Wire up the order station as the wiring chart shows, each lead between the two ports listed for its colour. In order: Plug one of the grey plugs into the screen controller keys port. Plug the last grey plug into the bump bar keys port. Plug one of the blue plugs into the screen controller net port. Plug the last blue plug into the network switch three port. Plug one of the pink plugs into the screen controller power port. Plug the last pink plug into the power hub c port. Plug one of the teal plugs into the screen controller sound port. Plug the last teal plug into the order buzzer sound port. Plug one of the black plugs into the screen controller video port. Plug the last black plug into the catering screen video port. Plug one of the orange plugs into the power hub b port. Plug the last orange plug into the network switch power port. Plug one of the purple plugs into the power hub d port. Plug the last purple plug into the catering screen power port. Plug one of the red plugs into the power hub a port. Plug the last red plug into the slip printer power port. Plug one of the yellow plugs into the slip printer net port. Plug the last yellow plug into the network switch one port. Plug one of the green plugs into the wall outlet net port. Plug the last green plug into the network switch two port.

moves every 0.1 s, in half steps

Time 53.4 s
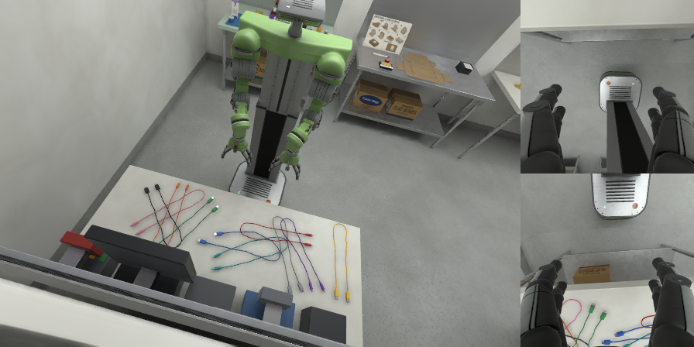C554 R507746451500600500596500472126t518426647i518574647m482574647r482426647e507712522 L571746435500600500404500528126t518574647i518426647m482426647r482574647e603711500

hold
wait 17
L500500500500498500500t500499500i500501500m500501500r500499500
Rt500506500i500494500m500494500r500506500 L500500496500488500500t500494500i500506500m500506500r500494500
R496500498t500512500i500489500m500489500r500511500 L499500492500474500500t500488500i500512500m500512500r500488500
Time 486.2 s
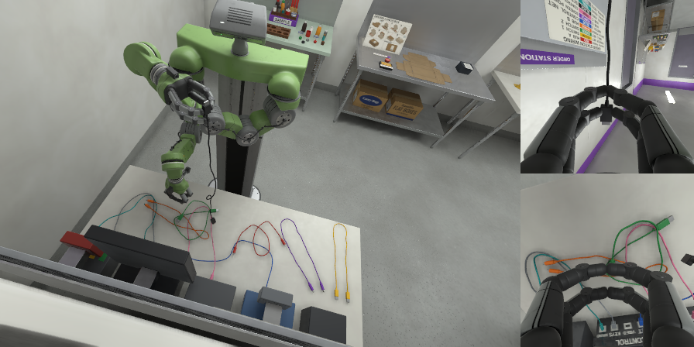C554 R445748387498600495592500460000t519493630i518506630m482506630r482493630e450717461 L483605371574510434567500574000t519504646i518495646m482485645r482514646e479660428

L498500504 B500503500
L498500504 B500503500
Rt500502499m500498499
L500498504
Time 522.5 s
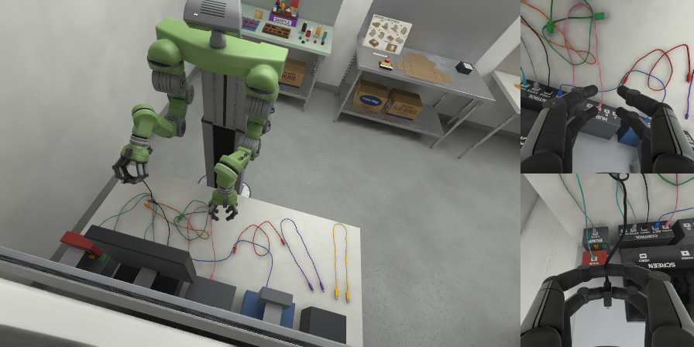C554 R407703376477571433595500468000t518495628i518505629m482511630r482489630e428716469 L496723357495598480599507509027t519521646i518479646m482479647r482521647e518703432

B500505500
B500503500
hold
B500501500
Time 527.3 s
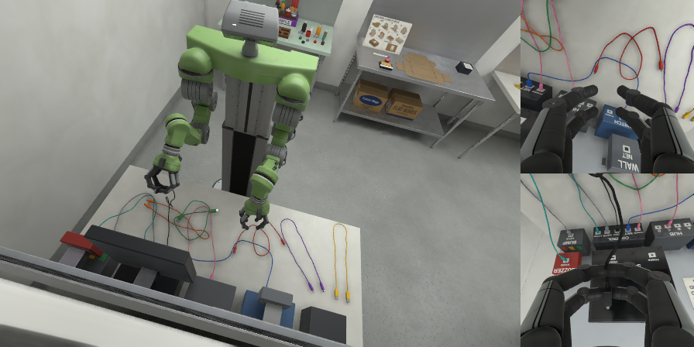C554 R437703368477571433595500468000t518495628i518505629m482511630r482489630e459716461 L527723349495598480599507510027t519521646i518479646m482479647r482521647e549703424

B500510500
B500511500
B500511500
B500510500
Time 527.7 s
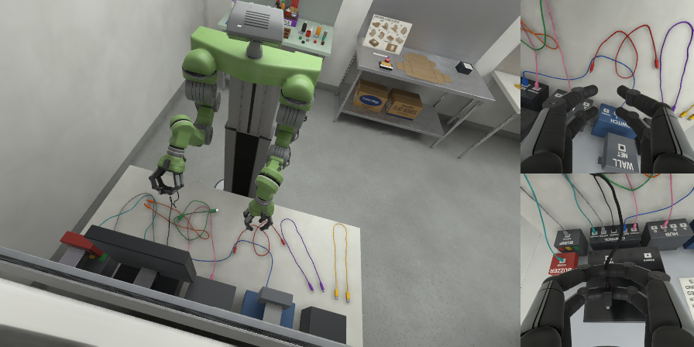C554 R442703367477571433595500468000t518495628i518505629m482511630r482489630e463716460 L531722348495598480599507510027t519521646i518479646m482479647r482521647e553703423

B500510500
B500509500
B500508500
B500507500
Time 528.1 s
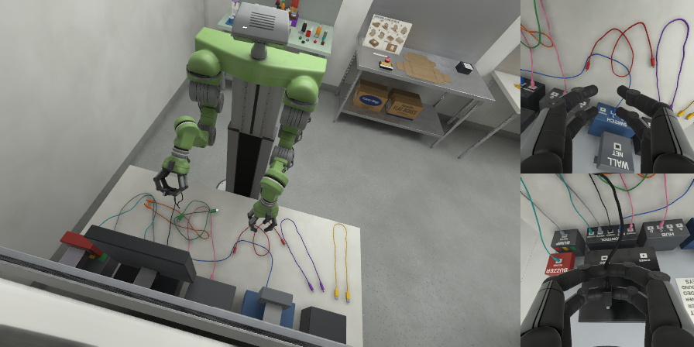C554 R445703366477571433595500468000t518495628i518505629m482511630r482489630e467716459 L535722347495598480599507510027t519521646i518479646m482479647r482521647e557703422

B500506500
B500504500
B500503500
hold
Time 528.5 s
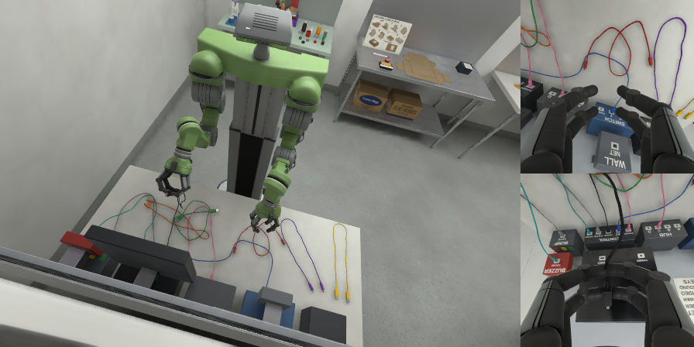C554 R447703365477571433595500468000t518495628i518505629m482511630r482489630e469716458 L537723347495598480599507510027t519521646i518479646m482479647r482521647e559703421

hold
B500502501
B500504501
B500506500
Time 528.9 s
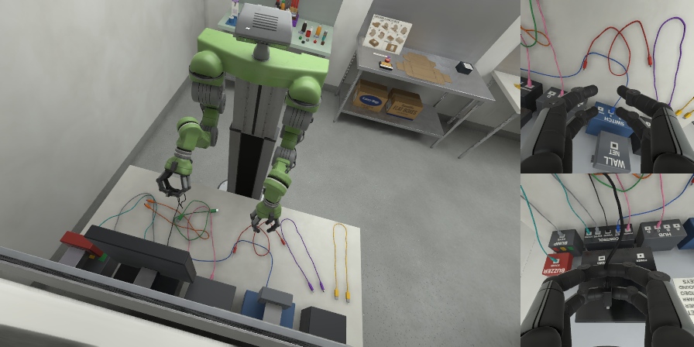C554 R448703365478571433595500468000t518495628i518505629m482511630r482489630e469716458 L537722347495598480599507510027t519521646i518479646m482479647r482521647e560703421

B500507499
B500509500
B500510500
B500510500
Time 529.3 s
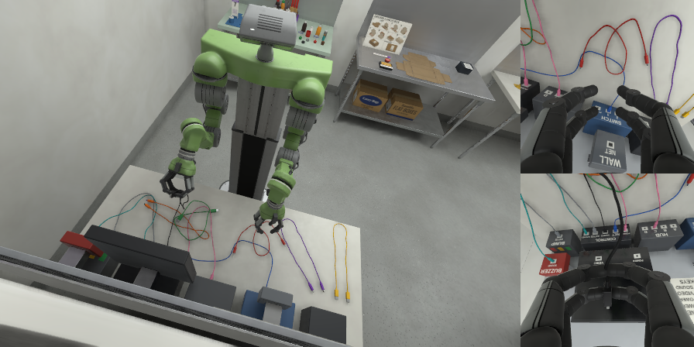C554 R452703364477571433595500468000t518495628i518505629m482511630r482489630e473716457 L541722346495598480599507510027t519521646i518479646m482479647r482521647e563703420

B500510500
B500510500
B500510500
B500510500
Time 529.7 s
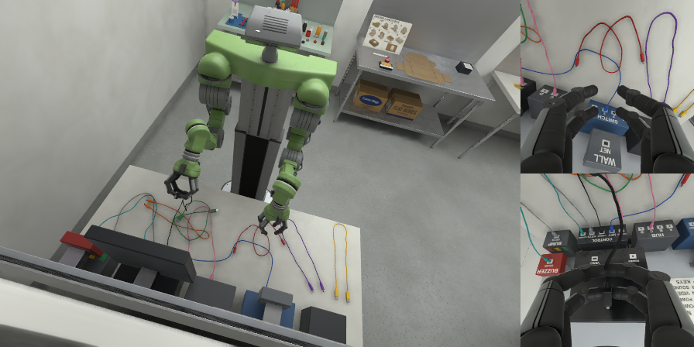C554 R456703363477571433595500468000t518495628i518505629m482511630r482489630e477716456 L545722345495598480599507510027t519521646i518479646m482479647r482521647e567703419

B500509500
B500508500
B500507500
B500506500
